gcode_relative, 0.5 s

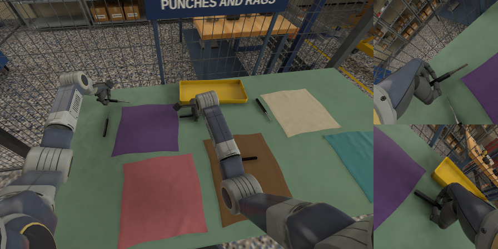R 629 -37 845, 0 0 -100, 99 15 0, 3, tips 18 33 106, 18 59 107, 6 43 70, -10 40 62, -21 40 56. L 699 384 878, 0 0 -100, -100 -6 0, 2, tips 17 -33 107, 18 -57 108, 6 -44 64, -10 -42 57, -22 -41 52. Base. Head 0 52. Camera 110 2 1454, 61 0 -79, 0 -100 0

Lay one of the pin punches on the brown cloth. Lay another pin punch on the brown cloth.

T1 G91 G1 X0.2 Y0.8 Z10.5 A0.0 B0.0 C0.0 S0.4
T1 M100 (index) 0.8 -1.4 0.0
T1 M100 (middle) 0.1 0.1 -3.7
T1 M100 (ring) 0.1 0.8 -2.1
T1 M100 (little) -1.0 1.2 -2.7
T2 G91 G1 X0.0 Y0.0 Z0.0 A0.0 B0.0 C0.0 S0.1
